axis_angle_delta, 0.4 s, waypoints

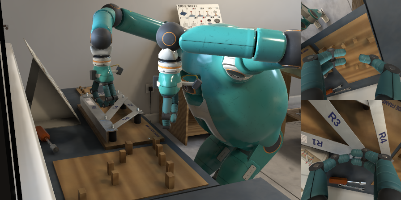R 510 37 84, 0 0 -100, -36 93 0, 2, tips 0 -12 129, 12 8 130, -12 8 131. L 429 403 136, 0 -1 -100, 51 86 -1, 28, tips 0 26 129, 12 -19 131, -12 -18 131. Base. Camera 830 1262 504, -36 -88 -30, -93 37 1

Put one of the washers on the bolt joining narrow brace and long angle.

right position: 0.8 10.9 -0.4; gripper: 0.1; thumb: 0.0 0.2 -0.1; index: 0.0 -0.2 -0.1; middle: 0.0 -0.2 -0.2
left position: 0.0 0.0 0.1; rotation: -0.74 -0.67 0.03 0.1; gripper: 2.1; thumb: 0.0 -0.5 -0.1; index: 0.0 0.1 0.0; middle: 0.0 0.0 0.0
base: 0.0 0.0 0.0
